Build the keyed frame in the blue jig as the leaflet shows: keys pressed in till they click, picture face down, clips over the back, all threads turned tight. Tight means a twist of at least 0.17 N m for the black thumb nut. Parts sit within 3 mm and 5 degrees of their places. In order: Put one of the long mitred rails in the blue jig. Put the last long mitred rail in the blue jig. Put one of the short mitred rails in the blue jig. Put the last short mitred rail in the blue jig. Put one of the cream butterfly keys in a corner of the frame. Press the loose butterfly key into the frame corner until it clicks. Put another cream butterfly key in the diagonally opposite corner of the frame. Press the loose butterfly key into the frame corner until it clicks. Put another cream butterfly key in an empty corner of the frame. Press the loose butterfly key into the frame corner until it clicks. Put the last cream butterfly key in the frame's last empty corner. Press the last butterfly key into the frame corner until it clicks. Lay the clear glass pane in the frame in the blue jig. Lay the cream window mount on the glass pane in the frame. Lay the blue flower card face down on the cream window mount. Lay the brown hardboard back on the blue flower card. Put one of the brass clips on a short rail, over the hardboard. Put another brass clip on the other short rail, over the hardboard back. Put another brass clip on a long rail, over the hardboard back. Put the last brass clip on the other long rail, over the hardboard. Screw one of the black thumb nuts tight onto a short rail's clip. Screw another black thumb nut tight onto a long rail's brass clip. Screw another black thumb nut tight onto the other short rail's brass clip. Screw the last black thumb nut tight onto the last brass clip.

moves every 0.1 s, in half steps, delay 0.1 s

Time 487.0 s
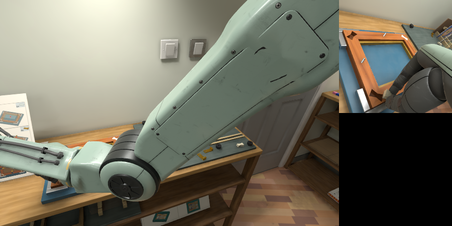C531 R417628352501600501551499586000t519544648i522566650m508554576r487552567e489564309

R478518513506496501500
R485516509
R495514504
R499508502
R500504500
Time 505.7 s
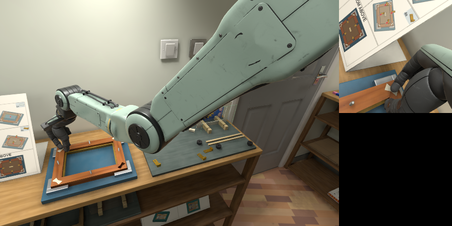C531 R402633391508600496413509548005t520538648i522573649m509552583r487549577e496562335

Rm499500503r500500501
R507518497i499504501m499500503
R507508497i499505501
R506492501
R504476509i499504501m500501501
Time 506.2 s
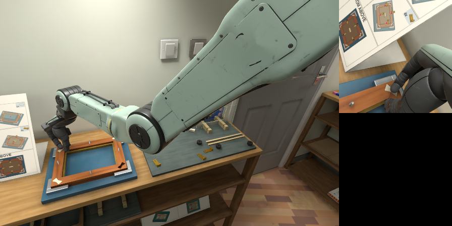C531 R402633391508600495413509548005t520538648i521574650m508552588r487549579e496562335

R505464519i500501500
R508464521i500499500
R506478513m500500501r500500501
hold
hold
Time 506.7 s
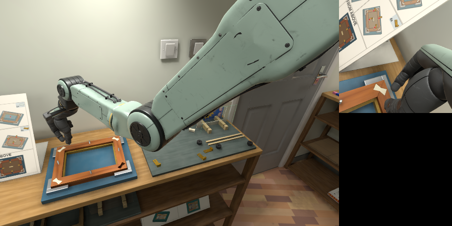C531 R403626395508600495413510548006t520538648i521575650m508553589r487549579e496562337

hold
hold
hold
hold
R501500498
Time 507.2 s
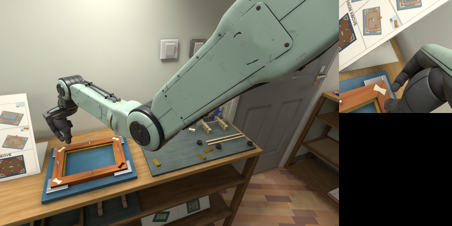C531 R403626395509600495413510548006t520538648i521575650m508552590r487549580e496562337

hold
hold
hold
R524498507503506499500t500499501
R549498516505514499500
R579498525507524497500t500499500
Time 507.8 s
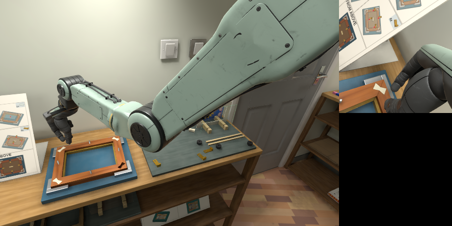C531 R407626396509600496414509551007t520538649i521575650m508552590r487549580e500565335

R602498532510530495500
R615498538511534493500
R620498538512536491500
R621498539511536490500
R620498541511536490500
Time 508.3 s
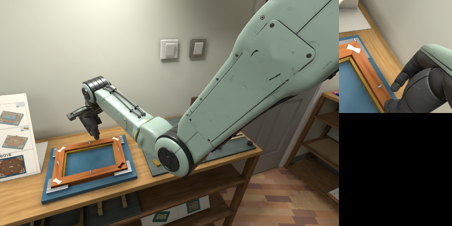C531 R433625404513599502431507572007t520537649i521575650m508552590r487549580e514573328

R620498541510536487500
R622498542510536487500
R622498542508536486500
R620498541508536486500
R620498541507536485500
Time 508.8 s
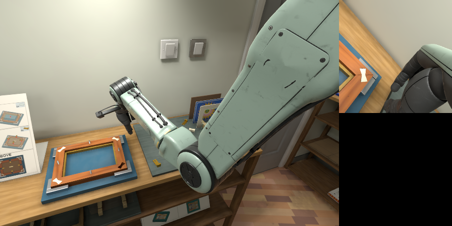C531 R466624415523597505460505592007t520537649i521575650m508552590r487549580e526578323

R621498544507538485500
R621498544507538485500
R619498543505536484500
R621498544503536483500
R621500544503536483500
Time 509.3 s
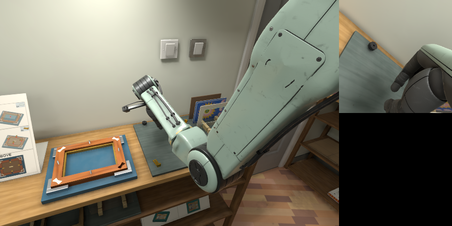C531 R500623426535594500494502600007t520537649i521575650m508552590r487549580e531578324

R615506542502536485500
R604512538501532487500
R577520528500522488500
R548526518500512493500
R521518508500506496500
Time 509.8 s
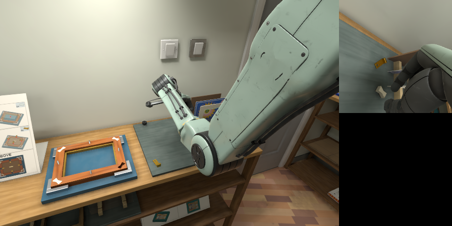C531 R528626436544589489524501597007t520537649i521575650m508552590r487549580e533576333

hold
hold
R500500500
R502502504
R506516518
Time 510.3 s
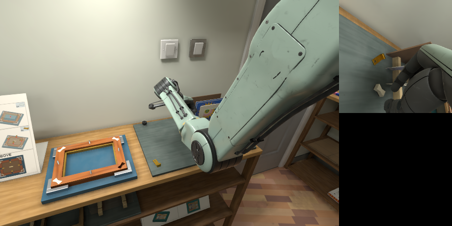C531 R531628437545588488526500596007t520537649i521575650m508552590r487549580e533576334

R508530529
R513538524
R517540518
R518536504
R515528498
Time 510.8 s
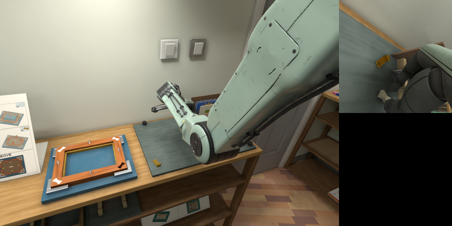C531 R534636442546588487526500596007t520537649i521575650m508552590r487549580e532574339

R508516495
R504506498
hold
hold
Rt500502500i500497500
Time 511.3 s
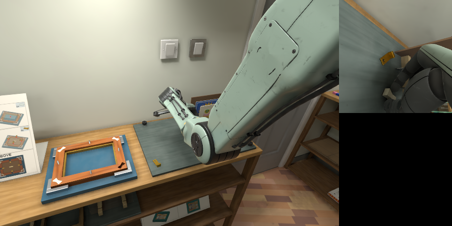C531 R536640442546588488526500597007t520537649i521575650m508552590r487549580e533574338

Rt500505500i501494500
Ri501494500
Rt500505500i501494500
Rt500504500i501494500
Rt499500500i500496500
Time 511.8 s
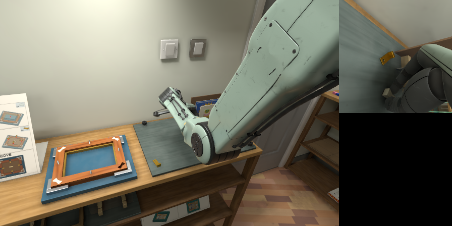C531 R536640442546588488526500597000t520542649i522569651m508552590r487548579e533574338

Rt501505498i501494497m500500499r500500499
Rt502511496i502489495m500500496r500500496
R503500499t502515495i502487495
R501488498m500500496r500500496
R501476498t501511497i502490497m500500496r500500497
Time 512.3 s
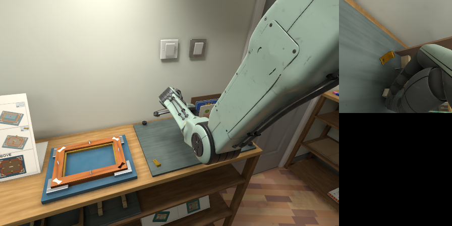C531 R536640442546588488526500597000t520543648i522566650m508553586r486548576e533574338

R501472498t501507498i501494498m500500496r500500497
R501474498t501506498i501495498m500500496r500501497
R500484500m500500496r500501497
R499494502
Rm500501498r500501498
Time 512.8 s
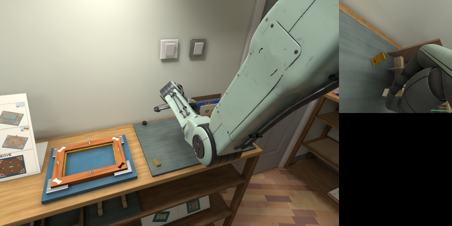C531 R536634442545588488526500597000t520543648i522566650m508553580r486549571e534575337

hold
R498500496500498500500
R485498486500492500500
R470496472500484500500
R448492452500472500500
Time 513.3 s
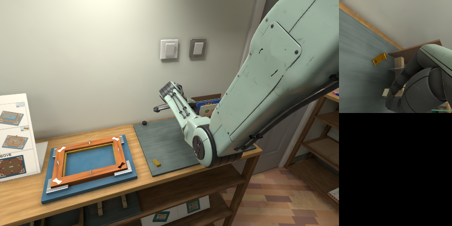C531 R535633441546588489524500597000t520543648i522566650m508554578r486550569e534575336

R430492434497460501500r500501500
R419490425497454501500
R414488419498452499500t501508498i501493498m500500499r500501499
R414490419498452499500t501509497i501491497m500500498
R414490419497452501500t502511497i502490497r500500499
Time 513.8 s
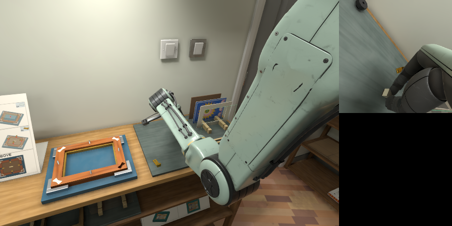C531 R516631424547588505487501599000t520543648i522566650m508554578r486551569e538581316

R414490419497452501500t502512497i502489496r500500499
R412488418497450501500t502513496i502487495
R412488418497450501500
R412490418497450501500
R414490419497450501500i502488496
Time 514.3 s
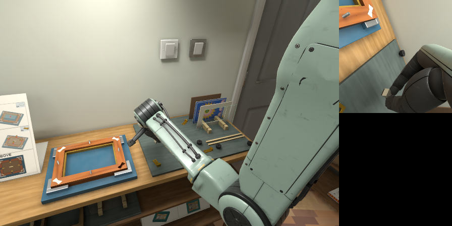C531 R490627400540588527440502580000t520543648i522565650m508554576r486552568e547583300

R415490420496452500500
R419494425496456500500
R427502432497460501500
R446510450499472502500
R465514469497484501500
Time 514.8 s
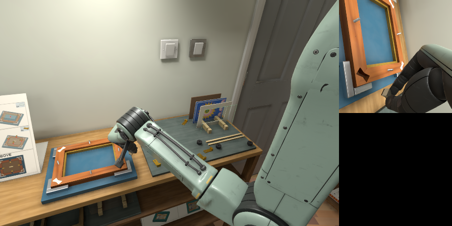C531 R468626381527588540413504550000t520544648i522566650m508554576r486552568e550582297

R482510487
Rt501509497i501492497
R500502500t501505498i501495498
hold
Rm500500501r500500501
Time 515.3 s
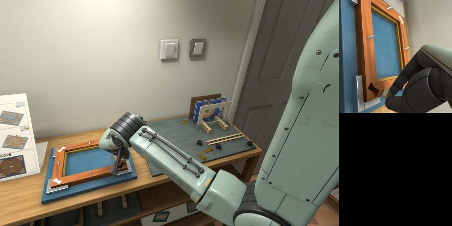C531 R464627378525588540411505546000t520543648i522566650m508554576r486552568e550582298

Rt501506499i501495499
R496504495
R489512484499498497500
R487518478498498496500
R488518481498498496500
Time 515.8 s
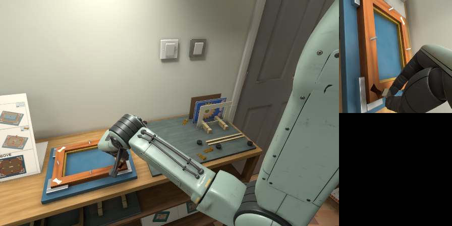C531 R464629376526588540411506545000t520543649i522566651m508554577r486552568e550583298

R493516489
R498512496
R500508500
hold
Rt501507498
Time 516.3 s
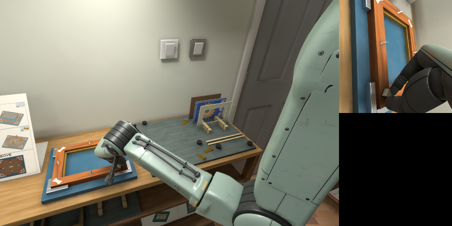C531 R462632374527588540411507544000t520543649i522566650m508554577r486552568e549583298

Rt502508497i501493497
Rt501506498i500495498
Rt500503499i500498499
Rt500500501i500500501
Rt500499500i500501500
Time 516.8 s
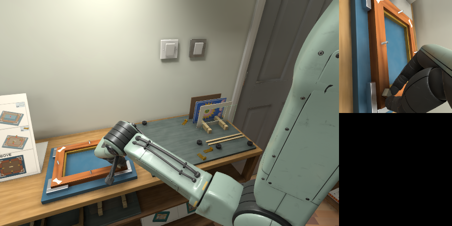C531 R462633374527588539411507544000t520543648i522566650m508554577r486552568e549583298

hold
Rt500499500i500501500
Rt500499500i500502500
Rt501495500i500506500
Rt500495500i499510500m500498504r500498505
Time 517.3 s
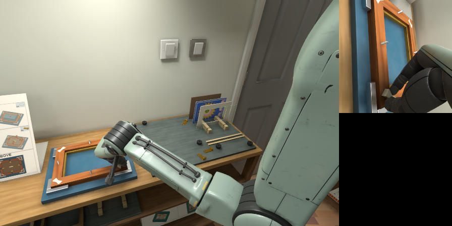C531 R462632374527588539411507544001t519540649i522567650m508554577r486552568e549583298

Rt500497500i499509500m500499504r500497508
Rt500501500m500497506r500498508
Rt500502500i499500500m500500507r500499506
Ri500498500
Ri500497500m500502504
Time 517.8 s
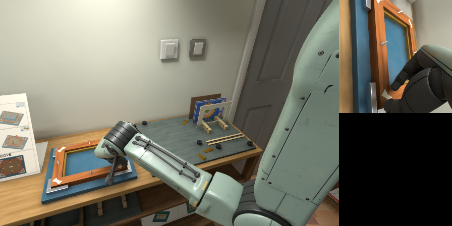C531 R462633374527588539411507544008t520537649i521577650m508551584r487549578e549583298

Rm500500503r500500501
Rm500500502
R503498499495500501500
R507492500485502505500
R511490502478502510500
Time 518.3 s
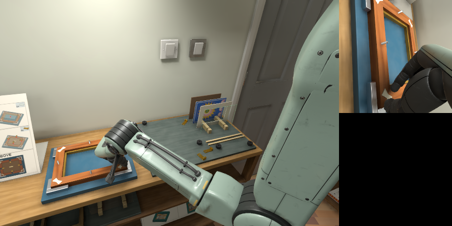C531 R462632373526589537411508544006t520538649i521574650m508552589r487548580e549583298

R514494504471502513500
R516496505467504515500
R514496504466504514500
R512498503468504513500
R512500503470504514500
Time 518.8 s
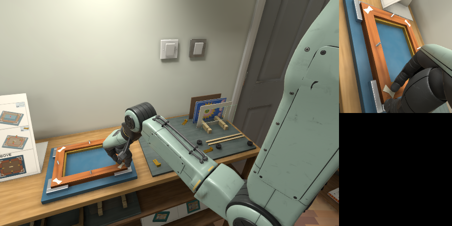C531 R465631373515599509411509544006t520538649i521574650m508552589r487548580e547583299

R511506502478502510500
R507512500
R503518499497500501500
R502522497
R504524498
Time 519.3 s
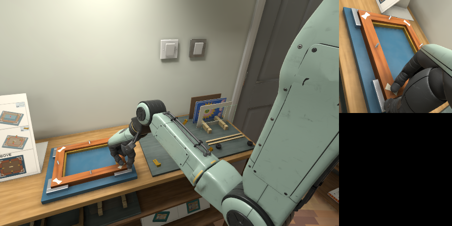C531 R467633373508600496411509544005t520538649i521573650m508552589r487548580e546583301

R505526496i500503501
R505522496
R506514494i499505502
R507502497i499506502
R505486503i499506502
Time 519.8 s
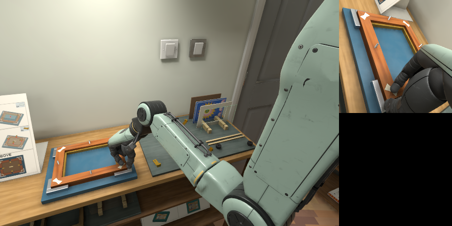C531 R467633373507600496411508544005t520538649i521572650m508552589r487548580e546583300

R504470512
R505462522i500500499
R506470520i500498499
hold
Ri500499500
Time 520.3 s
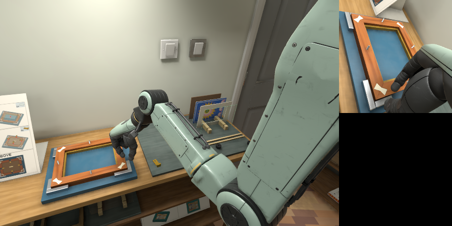C531 R468626377509600495411510544007t520538649i521575650m508552589r487548580e544583303

hold
hold
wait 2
Rt499495501i500507502m500500505
Rt499479503i499524503m499503523
Rt500463502i505536502m498528549
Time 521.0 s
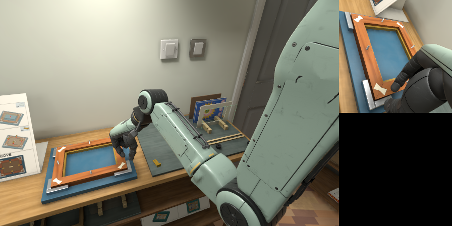C531 R468626377509600495411510544008t520537649i521576651m508552591r487548580e544582303

Rt501460498i506538497m499561551
Rt501470495i507526495m501561531
Rt500484496i506513497m502539510
Rm502520501
hold
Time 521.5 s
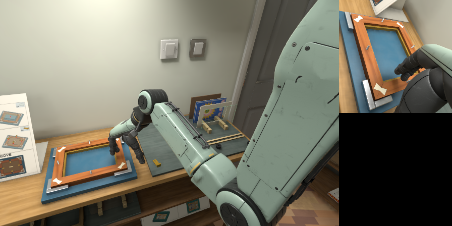C531 R468626377509600495411510544110t520489648i528620651m507616650r487548580e544582303

hold
hold
R517494510500504500500t500505501i501500500m500499499
R536490525502508501500t500509501i500496500m500496499
R559486538502512504500t500511501i500493500m500493500
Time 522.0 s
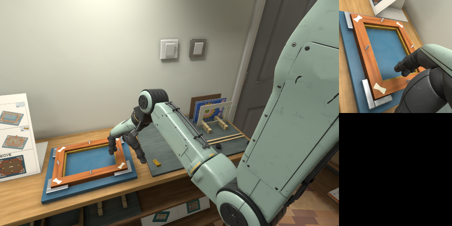C531 R470625377509600495411510545115t519488648i531623650m509625650r487548580e544582303

R578480548502514504500t500511500i500492499m500491500
R589478554501516503500t500511500i500493498m500489500
R592476556502518504500t500511500i500493499m500489500
R595476560503518502500t500510500i500492500m500489500
R595478560503518502500t500511500i500491500m500490500
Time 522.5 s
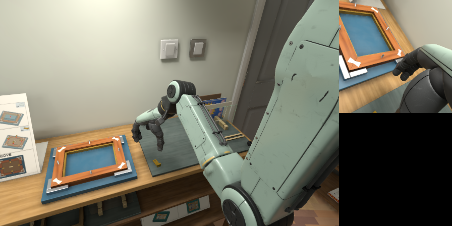C531 R490620391504600496418505557085t520506649i530610650m508611650r487548580e546583302

R594476560503520502500t500511500i500490500m500490500
R596476558503520502500t500510500i500489500m500490500
R594474560503518502500t500509500i500489500m500489500
R594476560503518502500t500508500i500489500m500489500
R596476561504518500500t500508500i500490500m500489500
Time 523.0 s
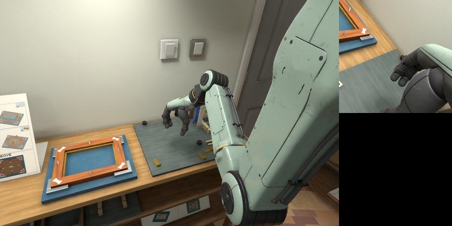C531 R516613407499600499429500571052t520522649i530594650m508594650r487548580e546582308

R594476560504518500500t500509500i500490500m500489500
R594476560503518502500t500509500i500489500m500489500
R593476559503518502500t500510500i500489500m500489500
R593474559504520500500t500501500i500499500m500499500
R593476559504520500500t500506498i500498499m500497499r500500498
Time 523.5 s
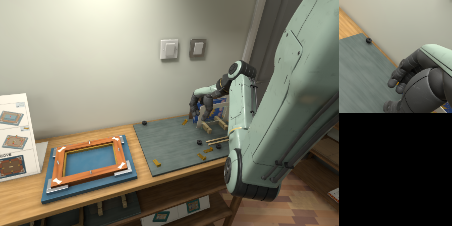C531 R542607423496600503442496581021t520536649i531576650m508576650r487548580e550580321

R593478559504518500500t500501500i500497500m500497500r500500501
R592478556504518500500t500499500i500499500m500499500r500500501
R587482553504516500500t500504499i500498499m500498499r500500499
R579488551504514500500t500501500i500499500m500499500r500500499
R559500538504512500500t500501500
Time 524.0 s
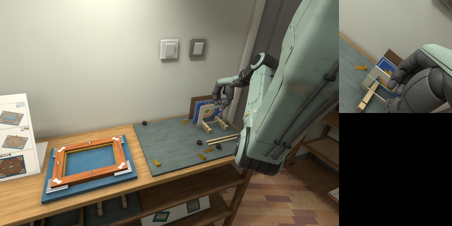C531 R567601439495600507457492590016t520539648i531574649m508573649r487548580e559575335

R536510525503508499500t500505499i500498500m500497499r500500498
R517510510t500499500i500500501m500500501r500500501
Rt500499500i500500501m499500500
Rt500503499i500497499m500498499r500500499
Rt500498501i500498499m500500499r500500501
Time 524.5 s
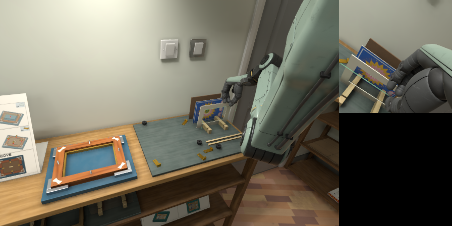C531 R577602446495600509463490592013t520541648i531573650m508572650r487548579e563573339

Rt500502500i500497499m500498500r500500499
Rt501506498i499496499m500497499r500501497
R496506507t501511497i499495499m500495499r500500496
R491520515497502498500t499497501i500503501m500503501r500500502
R490528517496502495500
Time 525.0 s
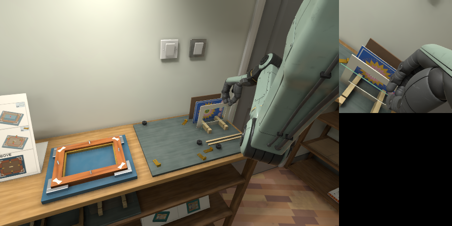C531 R576602446495600509462490592001t520548646i530567648m508567648r487549576e563573339

R491532511
R495530504t500497501
R499524497
R501514494
R502506497
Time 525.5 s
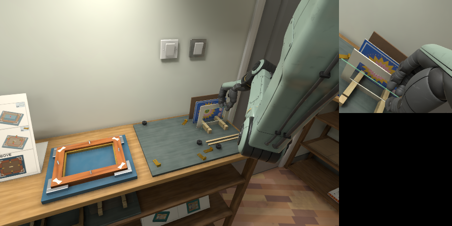C531 R575610448497600507463493593012t519540648i530572650m508572650r487549579e562573340

hold
hold
Rt500502500i500499500m500499500
Rt500505500i500495500m500496500
Rt500505500
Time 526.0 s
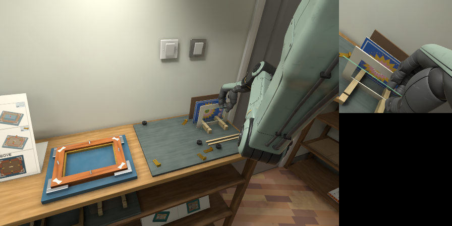C531 R575611448497600507463493593011t519541649i530571650m508571650r487549579e562573339

Rt500505500i500495500m500495500
Rt500504500i500495500m500495500
Rt500504500i500495500m500495500
Rt500501500i500499500m500500499
Rt501508497i499497498m500498498r500500499
